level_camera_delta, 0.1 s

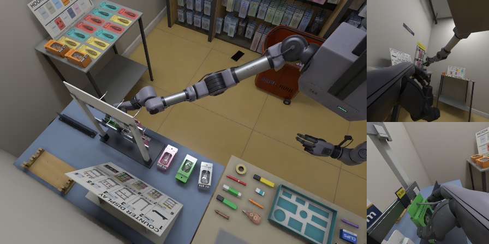R -346 943 509, -42 51 -75, -87 1 49, 50, tips 15 14 125, 23 79 125, 5 79 125, -12 43 56, -28 40 51. L 602 1020 471, -52 47 71, 82 50 27, 63, tips 15 -8 124, 24 -86 126, 5 -86 125, -11 -40 66, -27 -38 59. Base. Camera 1072, -1 88 48, 100 1 0

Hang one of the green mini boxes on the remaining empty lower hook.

R500500500500500500485t500513499i499493499m500491498r500500500l500499501 L500500500500500500499t500500500i500500500m500499500r500500500l500500500
